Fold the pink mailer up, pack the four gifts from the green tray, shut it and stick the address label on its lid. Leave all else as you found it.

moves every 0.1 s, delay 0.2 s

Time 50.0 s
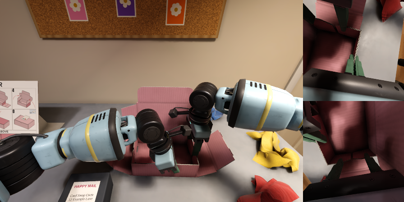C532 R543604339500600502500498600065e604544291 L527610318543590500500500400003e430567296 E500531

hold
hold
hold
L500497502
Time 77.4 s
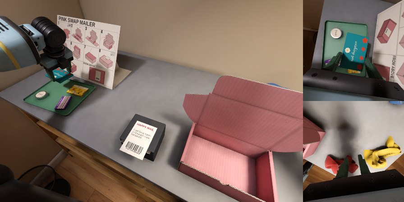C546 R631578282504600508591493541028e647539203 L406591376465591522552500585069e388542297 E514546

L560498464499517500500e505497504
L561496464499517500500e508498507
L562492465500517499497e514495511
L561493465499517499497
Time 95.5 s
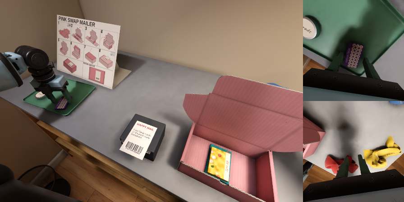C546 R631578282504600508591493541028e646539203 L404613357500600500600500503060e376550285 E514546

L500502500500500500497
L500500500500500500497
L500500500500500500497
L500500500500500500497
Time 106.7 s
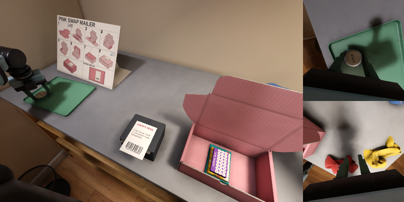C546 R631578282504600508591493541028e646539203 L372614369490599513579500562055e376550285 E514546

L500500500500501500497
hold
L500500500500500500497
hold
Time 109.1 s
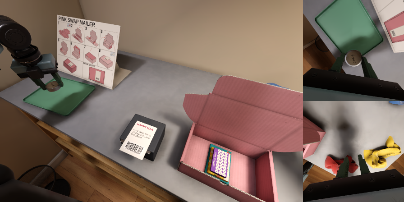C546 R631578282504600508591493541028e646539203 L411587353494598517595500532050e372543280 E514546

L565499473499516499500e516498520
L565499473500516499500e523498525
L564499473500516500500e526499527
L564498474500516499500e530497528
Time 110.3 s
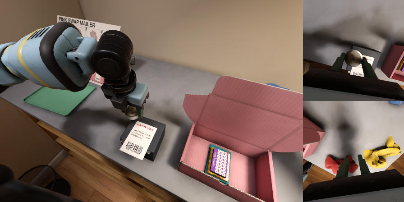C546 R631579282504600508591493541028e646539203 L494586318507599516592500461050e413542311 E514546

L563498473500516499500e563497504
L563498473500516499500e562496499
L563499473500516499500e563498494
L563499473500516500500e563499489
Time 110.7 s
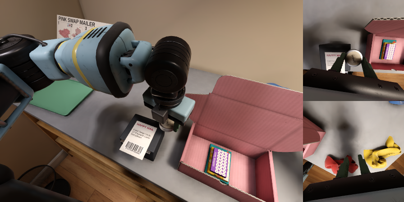C546 R631578282504600508591493541028e646539203 L521585307510599514580500440050e440539316 E514546

L561501474500516499500e558499485
L553518477500514499500
L542535482500511499500
L524544491500506499500
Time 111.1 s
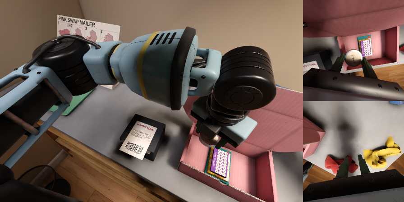C546 R631578282504600508591493541028e646539203 L548585295513599510564500423050e467538311 E514546

L508545498
L500535501
L498522501
L499510501
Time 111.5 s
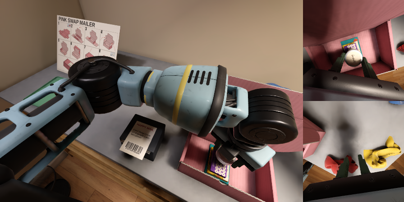C546 R631578282504600508591493541028e646539203 L560602289514599509555499417050e478548307 E514546

hold
hold
L500501500500500501513
Le501496500
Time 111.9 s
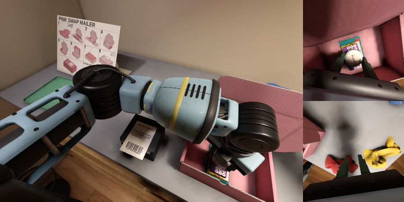C546 R631578282504600508591493541028e646539203 L560607290515598509556499417050e477551307 E514546

hold
hold
L500489501
L500469501
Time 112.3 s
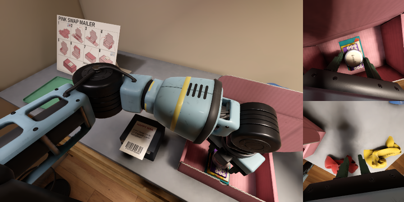C546 R631578282504600508591493541028e646539203 L560607290514599509556500417063e478550307 E514546

L490457503500501500496
L474457507500503501500
L458468514500505502495e464480514
L447482517500507503500
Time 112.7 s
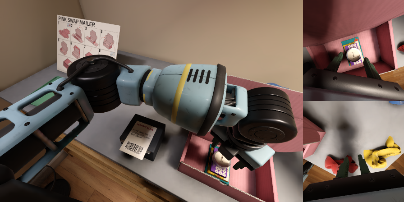C546 R631578282504600508591493541028e646539203 L558597290514599509555500416059e476545308 E514546

L442490519500508504495
L441493519500508504500
L440493519500507504494
L440493519500507504500e443495502
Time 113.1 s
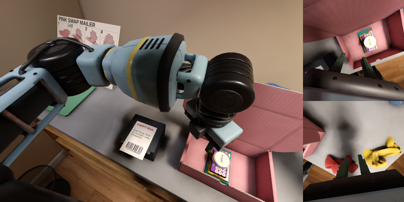C546 R631578282504600508591493541028e646539203 L537587297512599509547502412049e457540314 E514546

L440493519500507504495e441496498
L440493520500507504500e443496493
L440493520500508504494
L441493519500508504500
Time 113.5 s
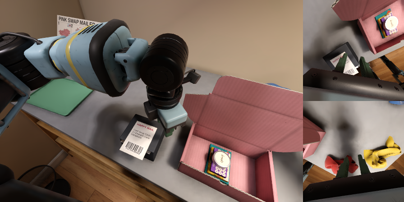C546 R631578282504600508591493541028e646539203 L512584305508599508537505407038e432538315 E514546

L449495516500506503500
L462495512500504502500
L477497507500503502500
L491499503
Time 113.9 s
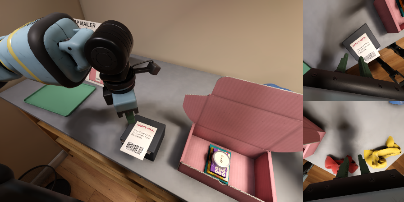C546 R632579282504600508591493541028e647539203 L488582313504600508526507404032e409539309 E514546

L499500501500500501497
L501500500500500501497
L501500500500500500500
L500500500
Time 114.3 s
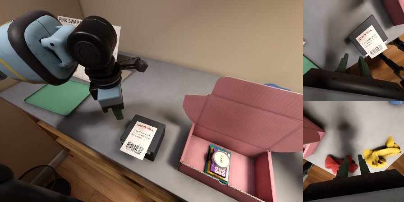C546 R631579282504600508591493541028e646539203 L481581315502600508524507403029e404539307 E514546

hold
hold
hold
R500498500 L500498500
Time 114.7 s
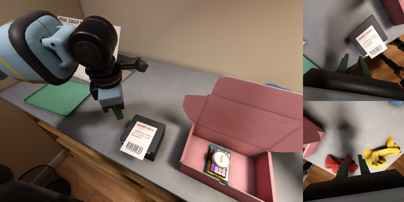C546 R631579282504600508591493541028e646539203 L481581315503600508524507403029e404539307 E514546

R500492500 L500493500e503502501
R501485500e500497502 L500485500e504500500
R501478500501500499500e500493502 L500479500e504494499
R500474500e499487501 L500473501501500500500e504488498
R500469500e499483502 L500470500e504485498
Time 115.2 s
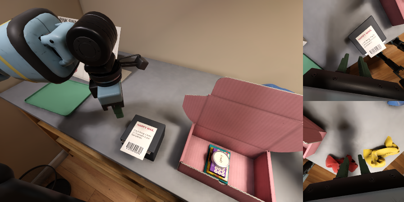C546 R632577283504600508591493541028e647540204 L482579316502600508524507403029e405541308 E514546

R500472500e499482502 L500473500e503483497
R500477500500500500500e498481500 L500477500e502483496
R500477500e498480499 L500477500501500500500e501482495
R500477500501500500500e498480499 L500477500e501480494
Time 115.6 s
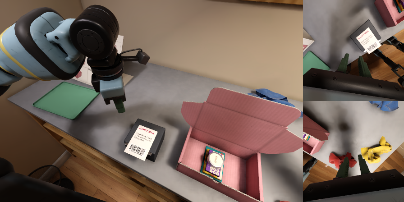C546 R633576286504600509591493541028e647544209 L483578320503600509524508403029e407546311 E514546

R500477500e498481499 L500478500e501480494
R500479500e497482500 L500480499e501482494
R500481500e497483500 L500481499e501483493
R500482500e496484500 L500482500e502484492
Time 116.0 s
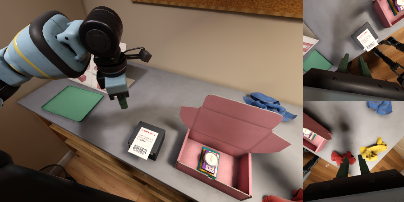C546 R634577291504599510591492541028e647547214 L484579325503599510524509403029e409549313 E514546

R500483500e496485500 L500483500e502484490
R500486500499500500500e494486501 L500486500499500500500e502486489
R501493500e494490501 Le502490488
R500501501498500500500e496499502 L500502501498500501500
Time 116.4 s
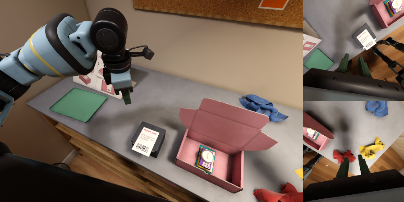C546 R635579298504599510591492541028e648550221 L486581332503599510524509403029e412552317 E514546

R500505500e498504503 Le502505498
L500503500
hold
hold
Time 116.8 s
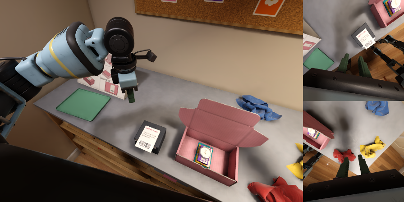C546 R637585304503600507591494541028e647555228 L487587338502600507524507403029e414557320 E514546

R500498500
B497497497
B491490492
B483482485
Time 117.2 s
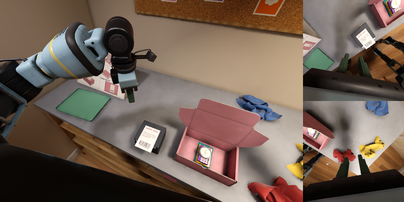C546 R637585304504600508591493541028e647555228 L487586338502600508524507403029e414557320 E514546

B476476480
B471472476
B469469473
B469468472
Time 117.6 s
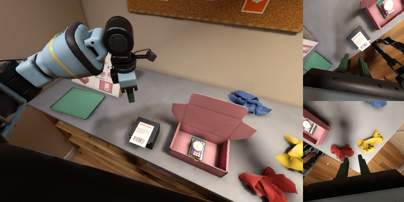C546 R637584304504600507591493541028e647555227 L487586338502600508524507403029e414557319 E514546

L500499500 B470469473
B472472476
B477476480
B483483485
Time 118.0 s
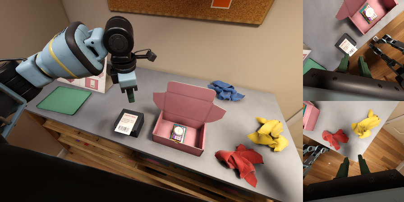C546 R637584304504600508591493541028e647555227 L487586338502600508524507403029e414557320 E514546

B490490491
hold
hold
hold
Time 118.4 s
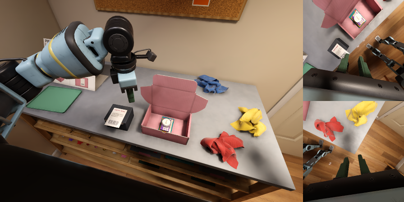C546 R637584305503600508591493541028e647555228 L487586338502600508524508403029e414557321 E514546

hold
hold
hold
hold
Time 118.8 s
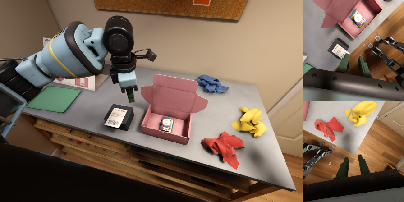C546 R637584304504600508591493541028e647555227 L487586338502600508524507403029e414556320 E514546

hold
E499506
E495527
E490556
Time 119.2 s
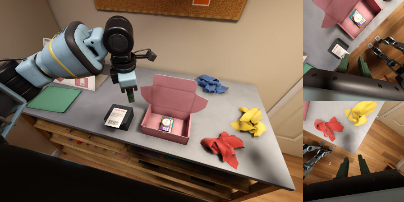C546 R637584304504600508591493541028e647555227 L487586338502600508524507403029e414556320 E514546

E486579
E485582
E489562
hold
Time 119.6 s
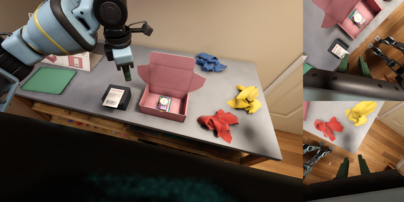C557 R635581310504600508590493544028e647552234 L484583339502600508527507404029e411553319 E512556

hold
hold
hold
hold
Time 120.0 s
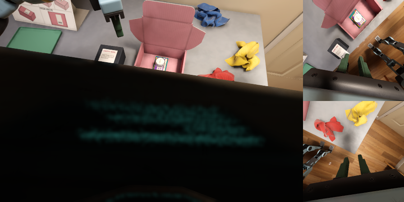C569 R632578318503600508588493547028e647548242 L480579342501600508530507405029e408550319 E510569

hold
R480507508500498500500 L503516516e501497501
R458513516500495500500 L506533532e506502502
R445518522500493499500 L506545541e511512503
R441518524500493499500 L506546543500502499500
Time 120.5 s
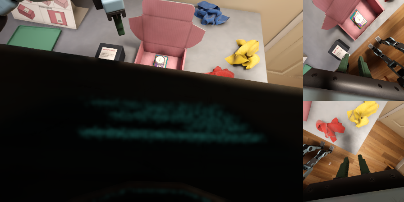C569 R626580321503600508587493549028e646549245 L481584346501600508530507405029e408549320 E510569

R439520523499493500500e481507540 L502532543498515496500
R440519522500493500500e478504540 L497511543497528493500
R442517522500494500500e474507538 L496493543497532492500
R444517521500494500500 L499486543497530492500
